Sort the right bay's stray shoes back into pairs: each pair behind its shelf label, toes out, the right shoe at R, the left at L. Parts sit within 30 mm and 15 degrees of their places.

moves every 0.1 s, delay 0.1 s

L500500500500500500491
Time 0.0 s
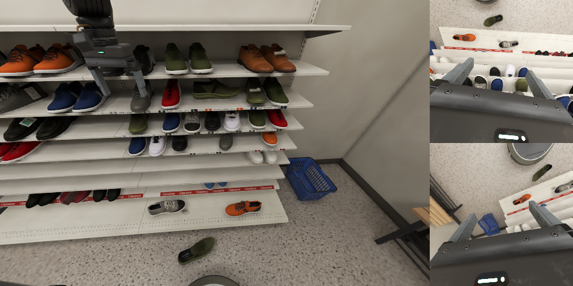C540 R613547284500600500400500510110e629478222 L432539359500600500400500510110e418477297 E506540

R500504503501497502500e503503499 L500506502500503500500
R500511507503494506493e509508497 L501517506499508501471e499503504
R500521514505488512500e522521498 L502533511498516501500e500509511
R501531520508482518496e537537502 L503547516497523502478e500517519
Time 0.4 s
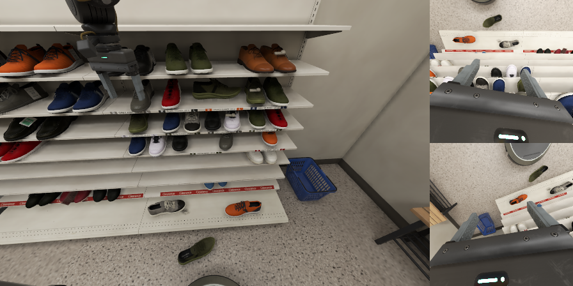C540 R613551287492600503400492501103e633482221 L433546361499600499402499521081e418479300 E506540

R502538525510479522500 L504559519497528502500
R502539526511478523497 L506564520497530501493e496532531
R500541525513477522500 L506565518497531500500e494539533
R499543524516478520500 L504566515497531500500e492544532
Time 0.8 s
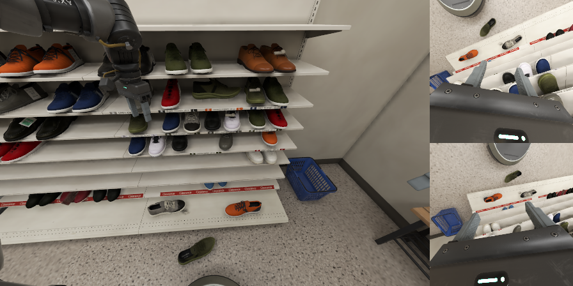C540 R613565295462592509410466472096e645497223 L434568368496600495416499554060e417487308 E506540

R499545522519480519500 L504566511498530499500e491545529
R499548520522482518500 L506568507498529498500e491545526
R500550519525484516500 L508567504498529498500e492547523
R498552517527486515500e514573496 L509567502499528497500e492549520
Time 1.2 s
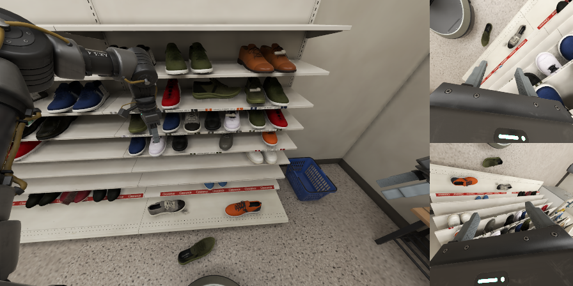C540 R613587305433572519437459434096e660531226 L437600372495600493451504587060e414511323 E506540

R496548515526489511500e506549495 L507560500499524497500e492544515
R494540511523493507500 L505549497500520497500e492538511
R495532508520495504500 L504541496500517497500e493530507
R495534506521496504500 L504543494500517497500e493532506
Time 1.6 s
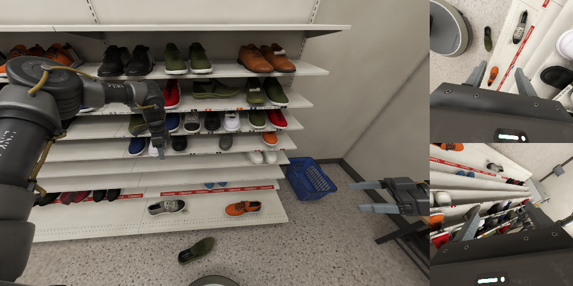C540 R611603310422555530450474417096e662544224 L439619372496600493477506597060e412524327 E506540

R493542507526497503500 L507551492500520497500e494538506
R491551507531499502500 L509561489500523496500
R487552505534501499500 L509566485500524495500e492546504
R485548503534504496500 L507564482501524495500e493545501
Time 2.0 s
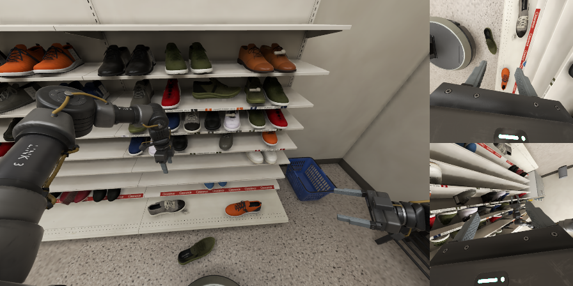C540 R607620313419538544454506411096e662554225 L442641368499600493507507599060e410539330 E506540

R482545501534506493500 L505564477502524496500e495541499
R481541501532508490500 L505564474502523496500
R482535501531510488500 L506562471502522496500e494544494
R482530501529512485500 L504560469502522496500e492545491
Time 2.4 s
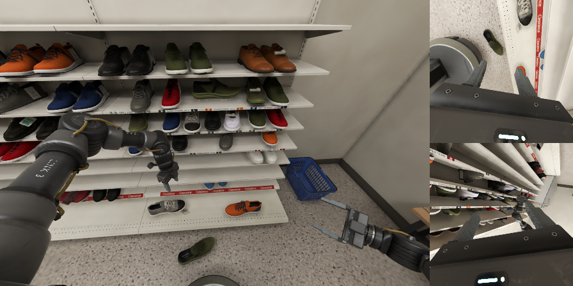C540 R599640314428518567451555433096e657579222 L445671357503600494544504590060e408562329 E506540

R482525500526514483500e480547483 L501558466503521497500e490546487
R483519501524516482500 L498556463503520498500e491544486
R486513501522517480500 L497554460503520499500e490544482
R489509502519518479500 L495551458503519499500
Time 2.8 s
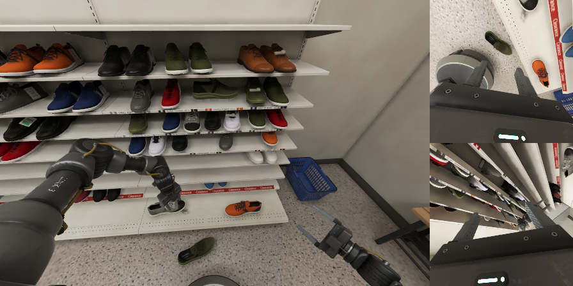C540 R593649314448507585459585468096e649597215 L445695342505600497569499573060e405580324 E506540

R493504503516520477500 L492549455503519500500
R496500502513521477500 L489546454503518502500e492536479
R501497501510522477500 L487542453502517503500e493535478
R503495501507521479500 L487536457501514503500e492531478
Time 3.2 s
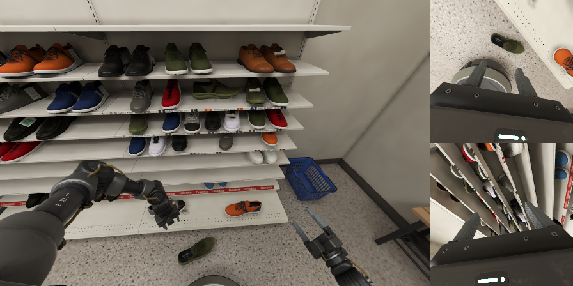C540 R591650315472502596481598492096e641607210 L442712326503600499584498555060e403592318 E506540

R504495501504516485500 L491526469501511502500e493523482
R503497501502510490500 L493517479501507501500e495515487
R502498501502505495500 L497507491
hold
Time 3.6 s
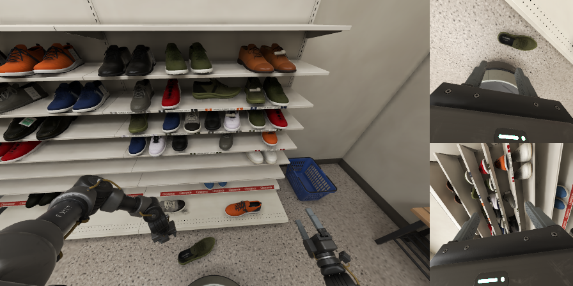C540 R592648315492501600500600499096e634615206 L438722314500600500591500543060e400602311 E506540

L500500500500500500500
L500500500
hold
R500501500 L500501500
R500504500e501504500 L500504500e500505500
R500508500e501508500 L500508500e500509500
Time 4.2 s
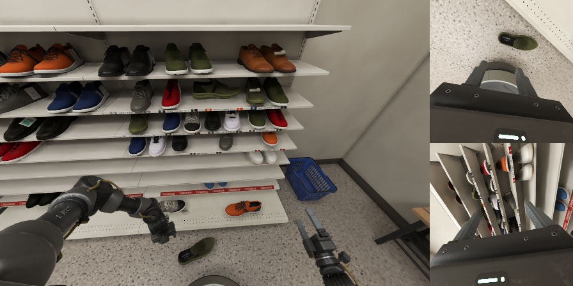C540 R592648315492500600500600500096e632617206 L438723314500600500591500542060e400603310 E506540

R500512500e501513500 L500513500e500513501
R500516500e501516500 L500516501e500516501
R500520500e501520500 L500520500e500521500
R500523500e500522500 L500523500e500523499
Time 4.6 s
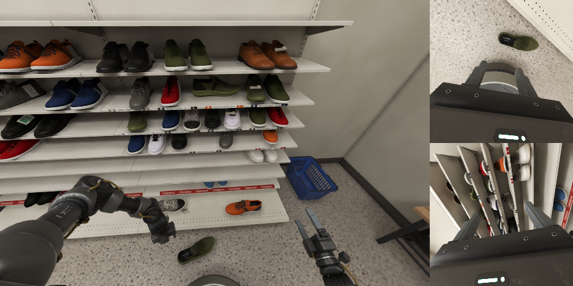C540 R592648315492500600500600500096e633617206 L438722314500600500591500542060e400603310 E506540

R500527500e498524500 L500527500e502525499
R500527500e498524500 L500527500e503526499
R500523500e499522500 L500523500e501523499
R500521500e500521500 L500521500e500521500
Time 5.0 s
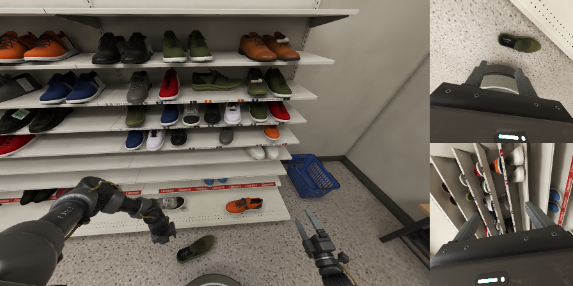C540 R592650315492500600500600500096e632617206 L438724314500600500591500543060e401603310 E506540

R499521499e500521500 L500521500e500521500
R499520500e501521500 L500520500e500521500
R500521500e501521500 L500521500e500521500
R500521500e501521499 L500520500e499521500
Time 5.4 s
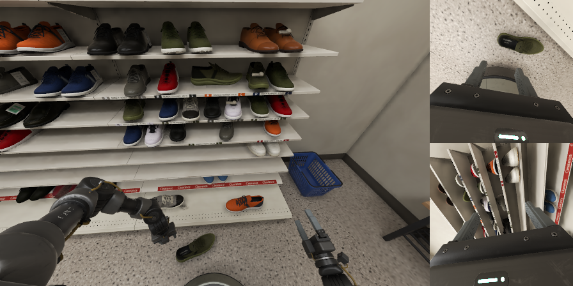C540 R592650315492500600500600500096e632617206 L438724314500600500591500542060e401603310 E506540

R500522500e500521499 L500522500e500522500
R500521500e500521499 L500521500e500521500
R500520500e501521500 L500521500e500521500
R500521500e501521500 L500521500e500522500
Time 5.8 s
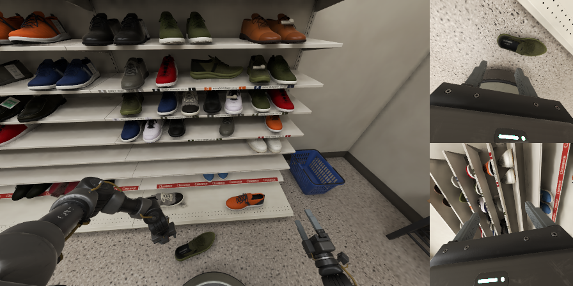C540 R592650315492500600500600500096e632617206 L438724314500600500591500542060e401603310 E506540

R500522500e500521500 L500521500e500522500
R500522500e500521500 L500521500e500521500
R500520500e501520500 L500520500e500521500
R500520500e501520499 L500521500e500521500
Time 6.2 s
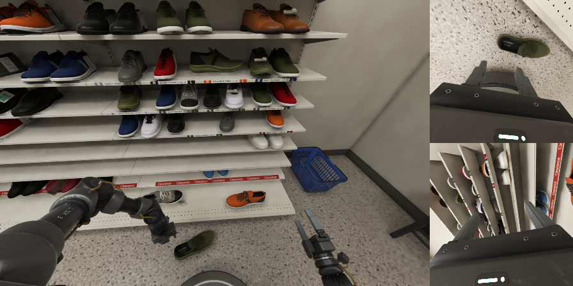C540 R592650315492500600500600500096e632617206 L438724314500600500591500542060e401603310 E506540

R500520500e501520499 L500520500e500521500
R500521500e500521499 L500521500e500521500
R500521500e500521500 L500521500e500521500
R500520500e501521500 L500521500e500521500
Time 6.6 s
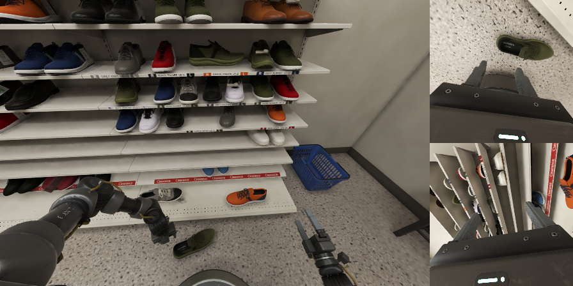C540 R592650315492500600500600500096e632617206 L438724314500600500591500542060e401603310 E506540

R500521500e501521500 L500521500e500521500
R500521500e500521500 L500521500e500521500
R500522500e500521499 L500521500e500521500
R500521500e500521499 L500521500e500521500
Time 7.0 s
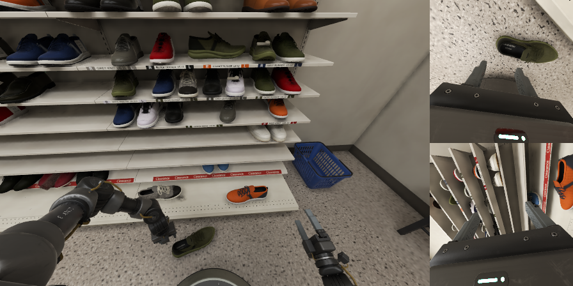C540 R592650315492500600500600500096e632617206 L438724314500600500591500542060e401603310 E506540

R500521500e500521500 L500521500e500522500
R500520500e500521500 L500521500e500521500
R500520500e501521500 L500520500e500521500
R500522500e500521500 L500521500e500521500
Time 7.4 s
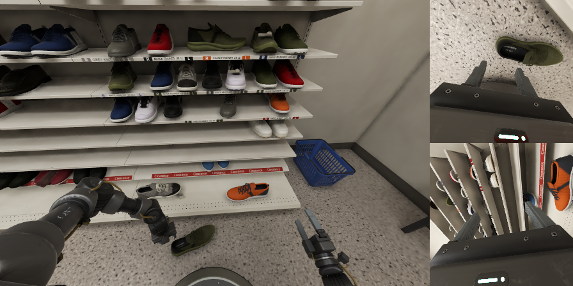C540 R592650315492500600500600500096e632617206 L438724314500600500591500542060e401603310 E506540

R500521500e500521500 L500521500e500521500
R500520500e501521500 L500520499e500521500
R500517500e503519500 L500517500e498518501
R500513500e503516500 L500513500e497515502
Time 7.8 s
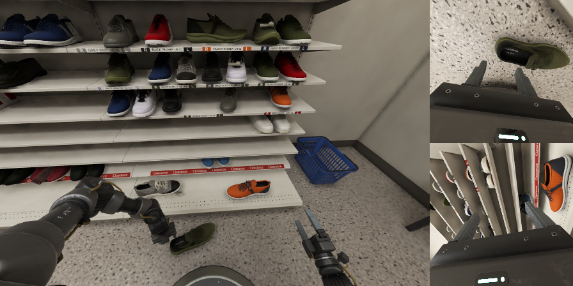C540 R592649315492500600500600500096e632617206 L438724314500600500591500542060e401603310 E506540

R500509500e502511499 L500509500e498511501
R500505499 L500505500
hold
R500501500
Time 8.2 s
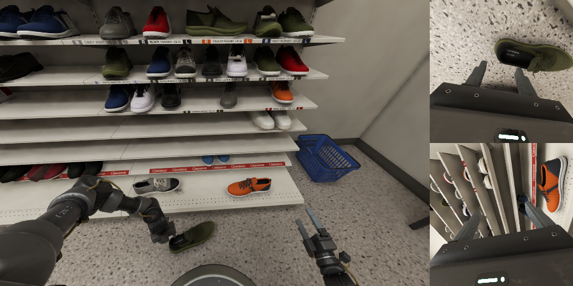C540 R592648315492500600500600500096e633616206 L438722314500600500591500542060e400602310 E506540

hold
hold
hold
L499513500
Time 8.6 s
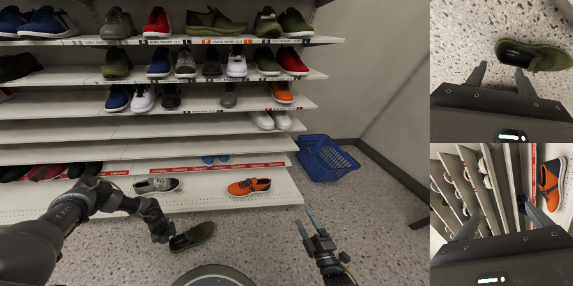C540 R592648315492500600500600500096e633616206 L438722314500600500591500542060e400602310 E506540

L499527501
L499536500
L501537501
L500539500
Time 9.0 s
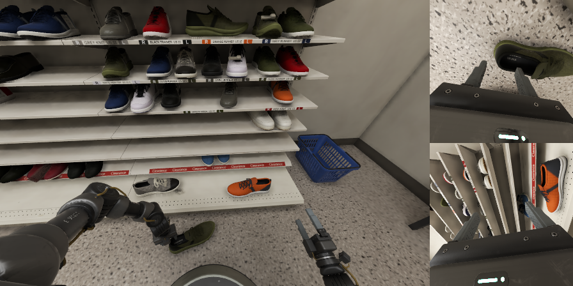C540 R592648315492500600500600500096e633616206 L438735314500600499591500543060e407611306 E506540

L500537500
L500532500
L501526500
L500515500
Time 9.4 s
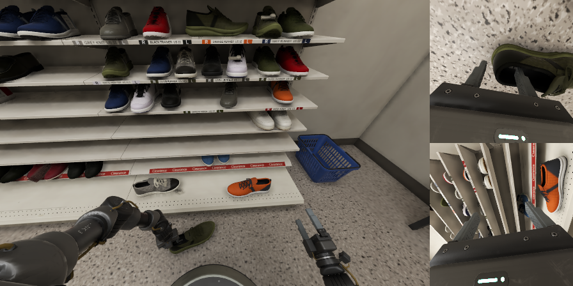C540 R592648315492500600500600500096e633616206 L438749314500600499591500542060e418621300 E506540

L500506500501500501500e502506494
L499500501e497502498
L500500499500500500460
L499500500500500500460
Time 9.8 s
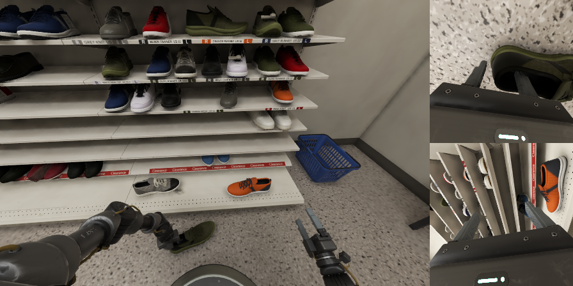C540 R592648315492500600500600500096e633616206 L438750314500600500591500542059e418623298 E506540

L500500500500500500460
L500500500500500500460
L501500500500500500470
L500500500
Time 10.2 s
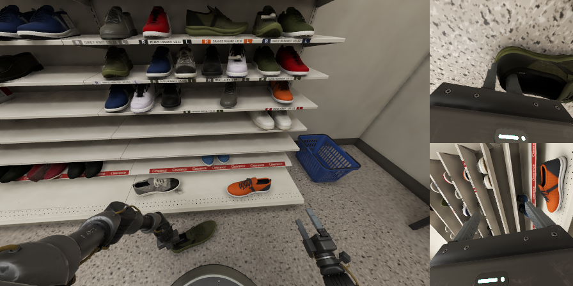C540 R592648315492500600500600500096e633616206 L438750314500600500591500542017e418623298 E506540

hold
hold
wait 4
L501498501
hold
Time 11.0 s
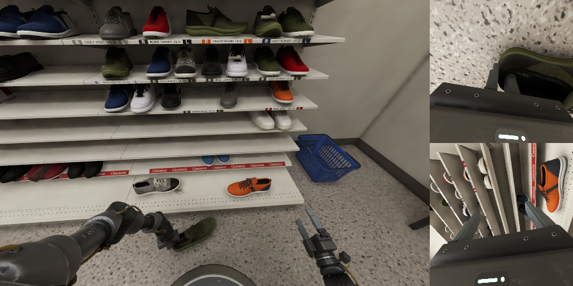C540 R592648315492500600500600500096e633616206 L438750314498600499591502542013e419623298 E506540

hold
L500500500
hold
R497500499499498500500 L500493500501500498500
R493499497498494499500 L501482500501500497500
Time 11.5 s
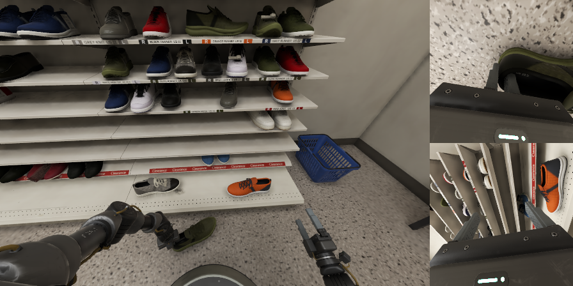C540 R592648315492500600500600500096e633615206 L438750314499600499591502542013e418622299 E506540

R488497495497489498500 L500466501
R482496493496484496500 L501451501
R477496492495479495500 L500441501
R475495490495476495500 L501438500e463459517
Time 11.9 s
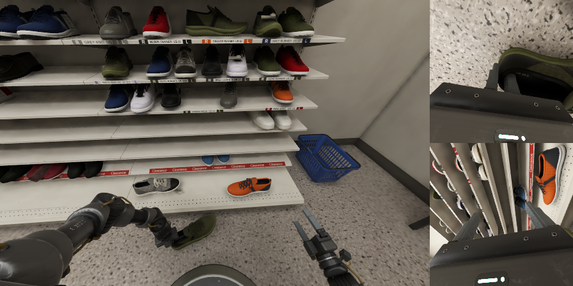C540 R588647313479504598503600496096e639610208 L438738314500600500591500542013e407614304 E506540

R475496489495475495500 L501438500e469460514
R474496488494475495500 L501437500e472460512
R474496487494475495500 L505439500500502498500e477463510
R475495487494475495500 L513441500500505495500e483465510
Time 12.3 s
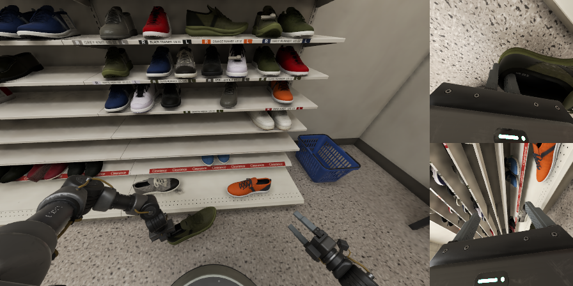C540 R577646309448514584513599492096e649598215 L438712314500600501591499543013e394597310 E506540

R476495486494475495500 L527446499500510492500
R476495486494475495500 L543453497500515488500
R476496486494475495500 L555459496500520485500
R477495486494475495500 L560460495501523482500
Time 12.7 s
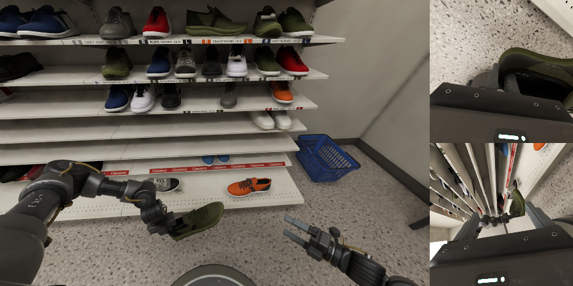C540 R567644304424524561523597490096e654589223 L448690313510599500595490530013e390585314 E506540

R478495485494476495500 L558460494502523482500
R480495486495477495500 L555459492503523482500e508488509
R484496489495481496500 L545464493503519485500e509488509
R489497493497486497500 L532473494502514489500
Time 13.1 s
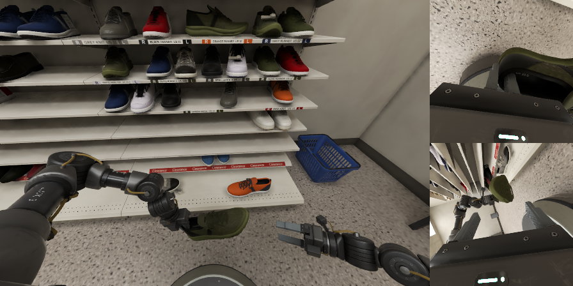C540 R558642298411534531533594492096e655587232 L472673311532595495595468497013e394580319 E506540

R493498495498491498500 L519484496501508493500
L508493499
R499500499 L502497500
L500498500500500498500
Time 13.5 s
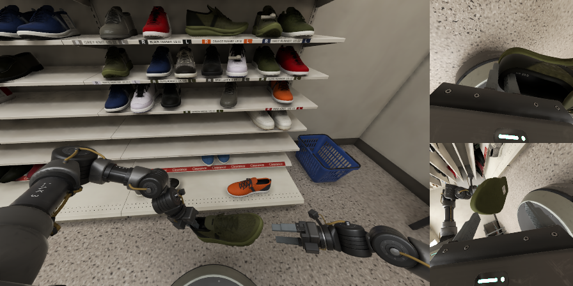C540 R555641295409537517537593493096e654588237 L481666309540591492590460483013e396578321 E506540

L500499500500500497500
hold
hold
hold
